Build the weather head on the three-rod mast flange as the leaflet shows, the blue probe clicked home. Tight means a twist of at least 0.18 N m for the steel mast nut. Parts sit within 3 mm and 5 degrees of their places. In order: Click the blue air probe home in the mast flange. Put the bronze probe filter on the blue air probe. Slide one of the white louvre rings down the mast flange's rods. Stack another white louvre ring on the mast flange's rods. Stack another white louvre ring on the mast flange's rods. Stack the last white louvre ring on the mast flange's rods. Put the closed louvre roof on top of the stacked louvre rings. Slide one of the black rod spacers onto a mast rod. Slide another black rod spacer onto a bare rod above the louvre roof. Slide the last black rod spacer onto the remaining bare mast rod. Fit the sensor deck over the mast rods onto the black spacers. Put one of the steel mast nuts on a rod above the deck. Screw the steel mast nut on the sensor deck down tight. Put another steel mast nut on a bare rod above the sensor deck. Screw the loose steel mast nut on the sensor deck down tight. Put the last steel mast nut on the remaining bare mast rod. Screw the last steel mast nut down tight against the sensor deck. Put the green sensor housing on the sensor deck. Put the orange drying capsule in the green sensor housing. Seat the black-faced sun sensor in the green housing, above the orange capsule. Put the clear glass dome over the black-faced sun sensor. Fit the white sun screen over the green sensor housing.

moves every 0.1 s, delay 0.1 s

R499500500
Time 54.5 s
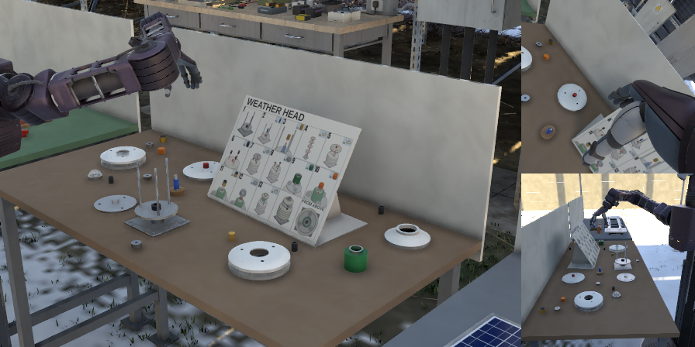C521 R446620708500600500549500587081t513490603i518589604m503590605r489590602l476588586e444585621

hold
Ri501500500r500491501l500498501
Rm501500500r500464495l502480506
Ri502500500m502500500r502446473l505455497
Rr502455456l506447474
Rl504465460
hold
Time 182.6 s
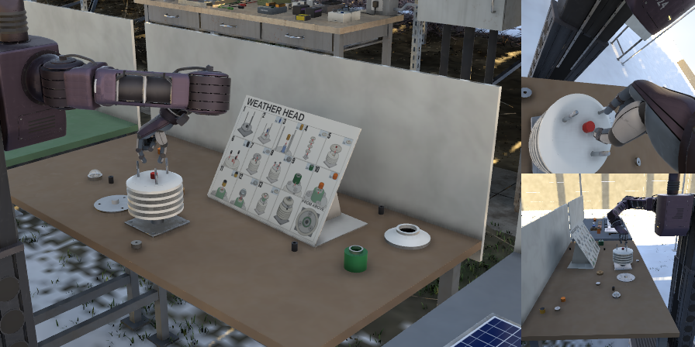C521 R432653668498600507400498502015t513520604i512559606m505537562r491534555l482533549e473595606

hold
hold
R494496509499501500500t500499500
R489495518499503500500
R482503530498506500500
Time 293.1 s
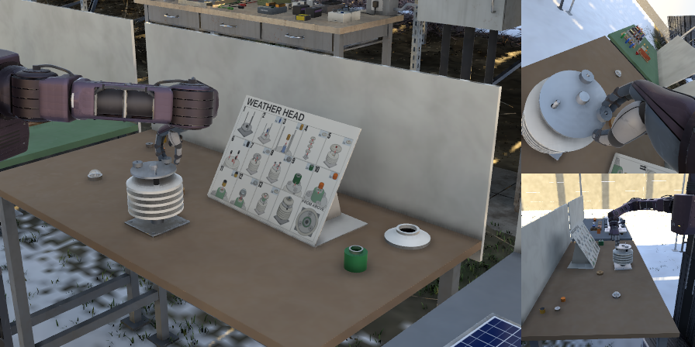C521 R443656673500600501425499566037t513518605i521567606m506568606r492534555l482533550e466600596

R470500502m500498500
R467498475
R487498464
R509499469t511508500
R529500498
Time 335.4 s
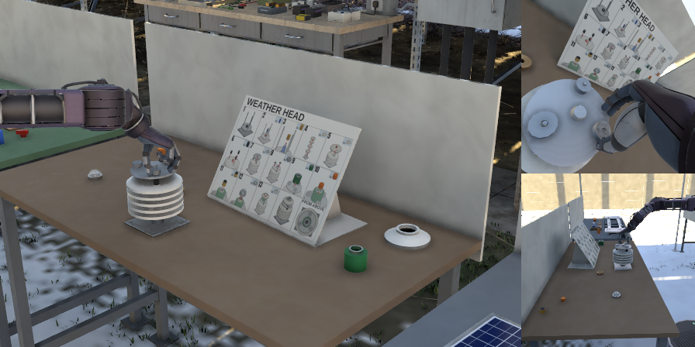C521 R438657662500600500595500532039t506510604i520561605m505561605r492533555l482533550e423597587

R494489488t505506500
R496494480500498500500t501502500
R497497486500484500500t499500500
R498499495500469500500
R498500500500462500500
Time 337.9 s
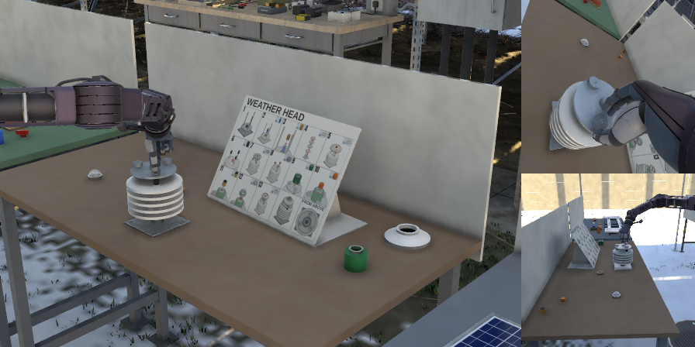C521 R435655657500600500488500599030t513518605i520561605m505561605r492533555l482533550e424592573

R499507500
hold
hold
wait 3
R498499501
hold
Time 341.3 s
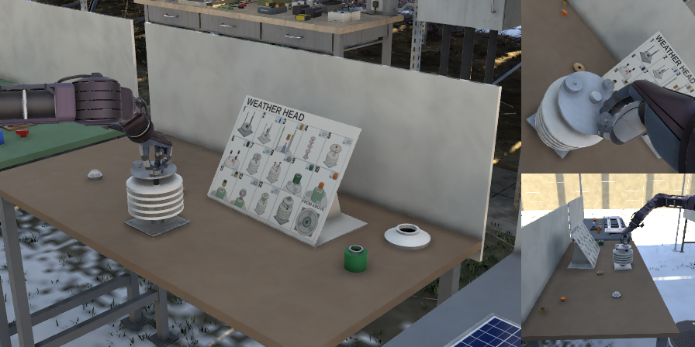C521 R435657658500600500554500584016t509525604i520553605m505555605r491534547l482535543e424591574

R500499499500513500500
R500499499500518500500
R500499499499519500500
R500499498499515500500t512533484i495483493m499481491r500501500
hold
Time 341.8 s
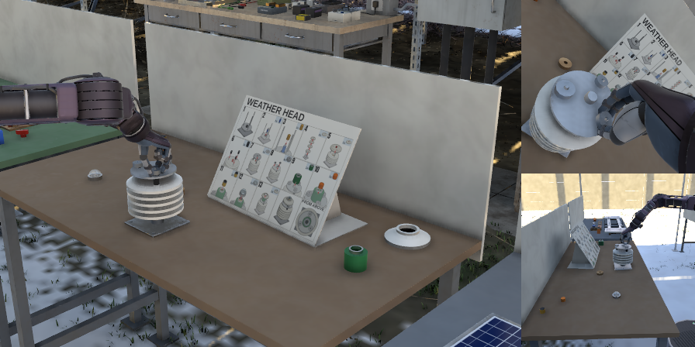C521 R435657657500600500573500569016t509526604i522552605m505556605r492535547l482535543e424591576

hold
R500499499500502500500t514533483i494482492
R500499499500509500500
R499499498499516500500
R497499500499519500500m500487494
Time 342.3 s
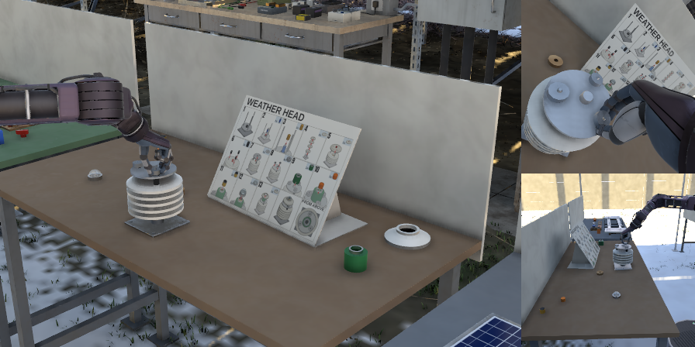C521 R436657657500600500580500560015t512525604i519555606m505551604r492536547l482535543e424592577

R495499503500518500500i499478491m500493496e499498514
R495499504500511500500t508532483i500477490m500503501e499496510
Rt508530484i500476490m500506504
Rt507527487i499477491m500499500
Rt503527486i493482494m500496498
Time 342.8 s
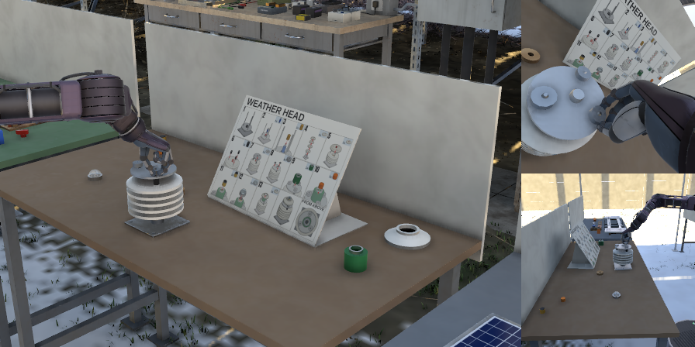C521 R437657654501600500591500541005t513532602i526555605m505545602r492536547l482535543e424591582

R493498507t504519491i492486495m500496497
R496499501t505504499i498496499m499500500
R500499495t506496502i503500500m500502501
R500499495t506494501i503503499m500504501
Rt504493501i503504499m500506501
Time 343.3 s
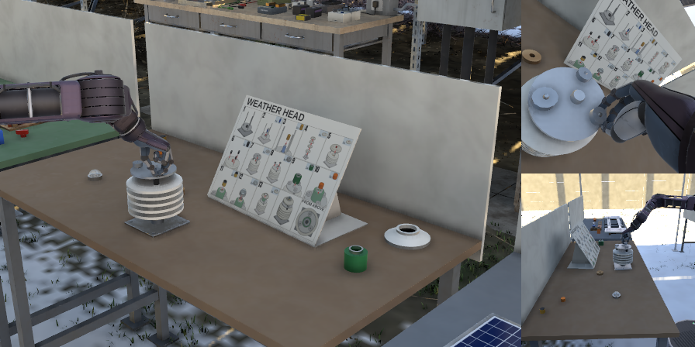C521 R437657655501600500591499542004t508534602i525556606m504544601r492536547l482535543e424591581

Rt503485501i500508499m500513502r500500503l500499503
Rt503484502i496507500m500513503r500499503l500499502
Rt501489501i495502500r500498506l501498505
R499499500t500496501i495498500m501505501r500499504l500499502
Rm501503501r500500503l501498503
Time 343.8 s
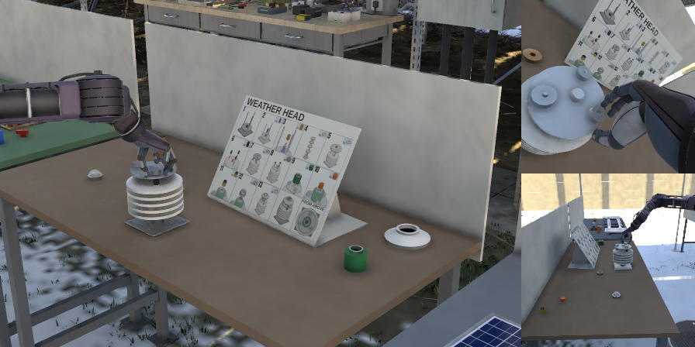C521 R437657654500600500591500542033t513516604i523564605m505559605r492534551l482534546e424591580

R499498500r500500503l500499502
R498495500r500500502
R498491501
R496490507r500500501l500500501
R494492512500497500500
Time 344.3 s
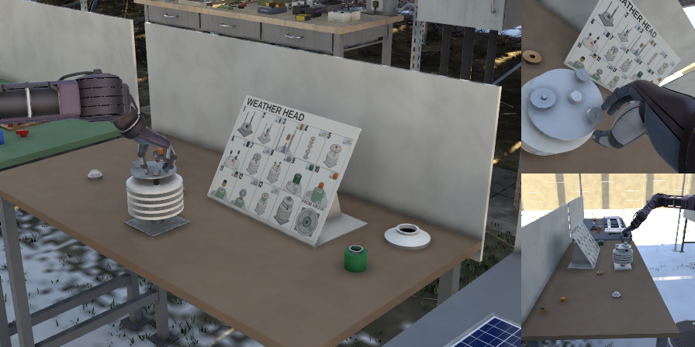C521 R437655654500600500591500542033t513517604i521562605m506562605r492534554l482532549e424590580

R495496509500484500500
R497498503500469500500
R499499499501461500500
R499499499501459500500e500499479
R498500499500459500500
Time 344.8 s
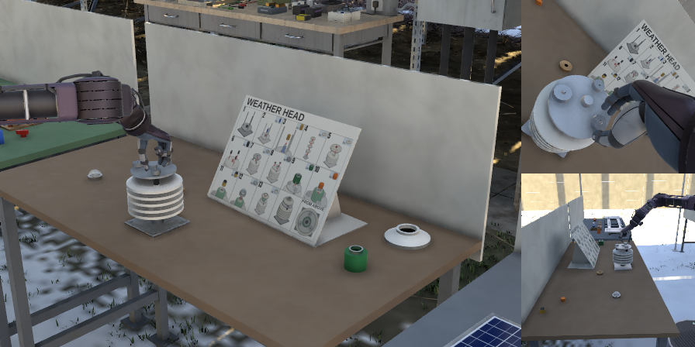C521 R435653657500600500563500578033t513517604i521562605m506562605r492534555l482532550e424591575

R498500500500460500500
R499499500500461500500
R500499500501462500500
R499499500501462500500
R498499501500462500500
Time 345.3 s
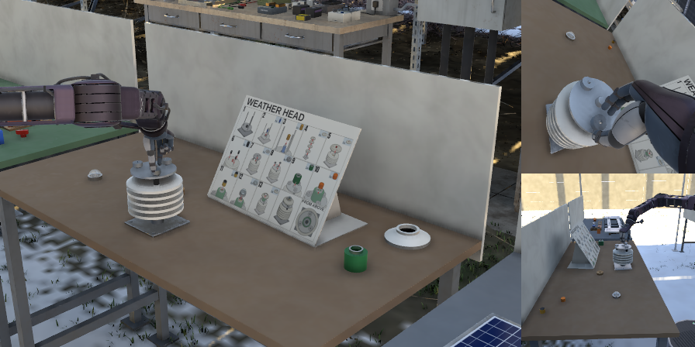C521 R436653657500600500497500600033t513517604i521562605m506562605r492534555l482532550e424591572

R497499501500472500500
R497499501501487500500
hold
hold
hold
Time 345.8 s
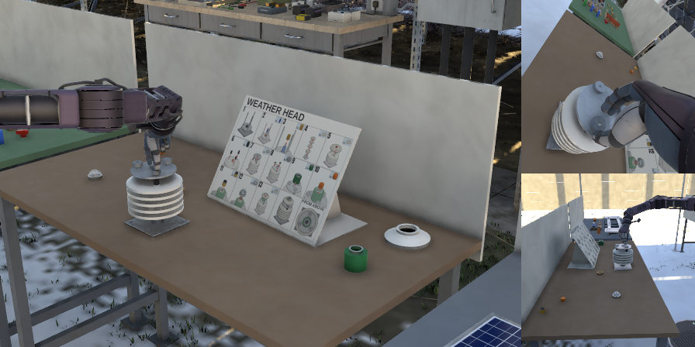C521 R435653658500600501465499594033t513517604i521562605m506562605r492534555l482532550e424595576

hold
R500500499499518499500
R500501499499532499500e499487487
R498502499500524500500
R498505499
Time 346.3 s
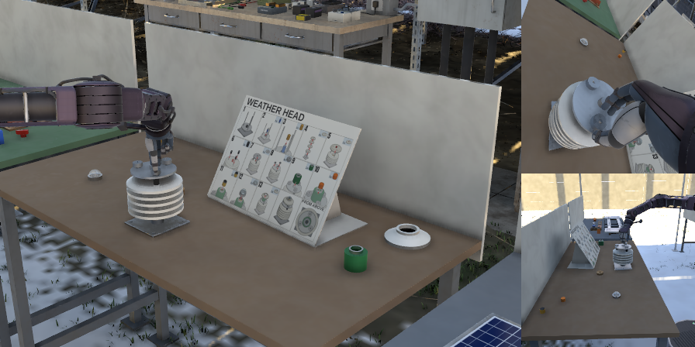C521 R436654657500600500492500600033t513517604i521562605m506562605r492534555l482532550e424592573

R499508500500502500500
R499509500
R499505500
hold
hold
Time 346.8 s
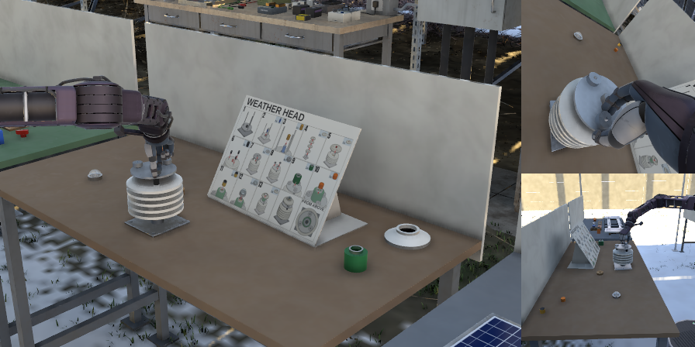C521 R436657657500600500496500600033t513517604i521562605m506562605r492534555l482532550e424592573

R498499500
R497499500
hold
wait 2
Rt500505500i499496500m500495500
hold
